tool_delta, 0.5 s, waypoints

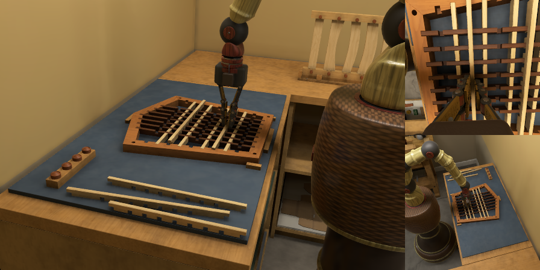R 101 480 1143, 1 100 0, -96 1 28, 9. Base. Camera 537, 2 42 91, 100 -4 0

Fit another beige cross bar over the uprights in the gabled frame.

R500500501500500500515 B500500500
